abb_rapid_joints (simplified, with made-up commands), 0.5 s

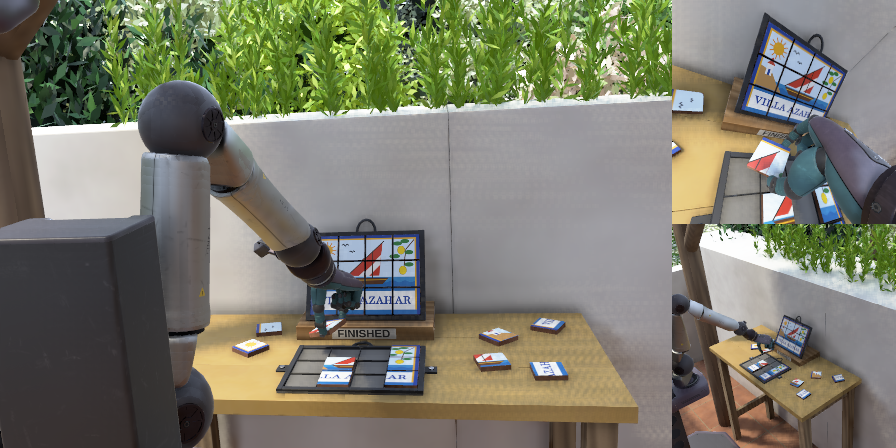R joints 42 10 25 119 -28 8 35, 518 -130 70, 17 4 -99, 90 -42 13, 32, tips 16 13 124, 14 76 125, 6 44 63, -11 42 56, -22 42 51. Torso joints 532. Base. Camera -634 -350 500, 96 17 -20, 16 -98 -6
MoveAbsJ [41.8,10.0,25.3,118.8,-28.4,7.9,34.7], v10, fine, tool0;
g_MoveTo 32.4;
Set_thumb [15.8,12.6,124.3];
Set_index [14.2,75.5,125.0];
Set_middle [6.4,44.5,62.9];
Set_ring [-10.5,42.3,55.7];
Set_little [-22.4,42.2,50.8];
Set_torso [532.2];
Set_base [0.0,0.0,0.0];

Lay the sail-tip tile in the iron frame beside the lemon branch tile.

MoveAbsJ [72.4,19.2,51.5,113.5,-5.9,14.6,-4.9], v300, fine, tool0;
g_MoveTo 16.9;
Set_thumb [15.9,36.6,120.3];
Set_index [17.9,54.9,120.4];
Set_middle [6.4,44.6,62.8];
Set_ring [-10.8,42.4,55.6];
Set_little [-21.8,41.7,50.9];
